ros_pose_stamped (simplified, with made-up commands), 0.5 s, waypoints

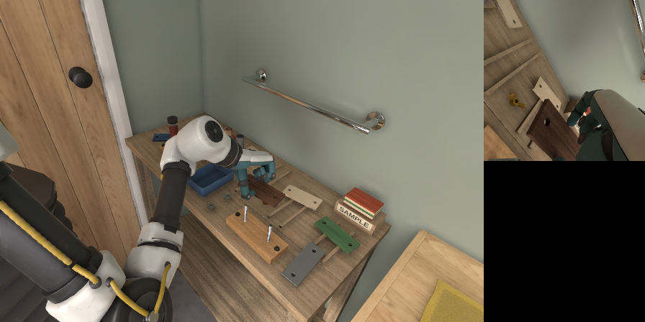R 398 -451 121, -7 -42 -91, 92 -37 10, 26, tips 17 19 108, 17 75 108, 6 45 64, -10 43 56, -22 41 52. Base. Camera -97 -553 572, 77 24 -59, 33 -94 4
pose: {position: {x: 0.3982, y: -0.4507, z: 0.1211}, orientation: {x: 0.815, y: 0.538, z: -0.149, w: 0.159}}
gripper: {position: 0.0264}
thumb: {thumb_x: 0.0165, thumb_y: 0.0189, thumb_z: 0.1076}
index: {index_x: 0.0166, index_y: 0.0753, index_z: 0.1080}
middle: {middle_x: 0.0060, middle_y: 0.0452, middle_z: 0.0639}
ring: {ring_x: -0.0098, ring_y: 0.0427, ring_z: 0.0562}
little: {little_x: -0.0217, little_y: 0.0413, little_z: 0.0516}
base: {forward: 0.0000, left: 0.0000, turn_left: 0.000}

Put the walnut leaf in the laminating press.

pose: {position: {x: 0.3540, y: -0.4575, z: 0.0951}, orientation: {x: 0.839, y: 0.488, z: -0.204, w: 0.125}}
gripper: {position: 0.0116}
thumb: {thumb_x: 0.0173, thumb_y: 0.0355, thumb_z: 0.1013}
index: {index_x: 0.0193, index_y: 0.0581, index_z: 0.1010}
middle: {middle_x: 0.0060, middle_y: 0.0451, middle_z: 0.0643}
ring: {ring_x: -0.0099, ring_y: 0.0429, ring_z: 0.0559}
little: {little_x: -0.0208, little_y: 0.0410, little_z: 0.0528}
base: {forward: -0.0001, left: 0.0001, turn_left: -0.001}
